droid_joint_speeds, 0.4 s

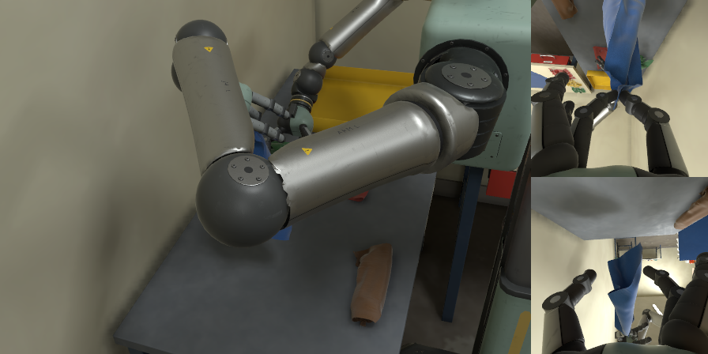R joints 67 61 -104 104 -18 29 -46, 457 -103 191, 1 89 -46, -100 1 -1, 69, tips 0 -44 145, 23 102 129, 0 43 147, -23 102 129. L joints 99 61 -83 123 -61 27 -15, 452 107 436, 0 -64 -77, 100 0 0, 0, tips 0 8 146, 23 -78 145, 0 -8 148, -23 -78 145. Torso joints 871. Base. Camera 60 932 998, 32 -73 -61, -94 -35 -7

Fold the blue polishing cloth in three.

[0.00, 0.00, 0.00, 0.00, 0.00, 0.00, 0.00, 0.45, 0.000, 0.000, 0.000, 0.000, 0.000, 0.000, 0.000, 0.000, 0.000, 0.000, 0.000, 0.000, 0.00, 0.00, 0.00, 0.00, 0.00, 0.00, 0.00, 1.00, 0.000, 0.000, 0.000, 0.000, 0.000, 0.000, 0.000, 0.000, 0.000, 0.000, 0.000, 0.000, 0.000, 0.000, 0.000, 0.000]
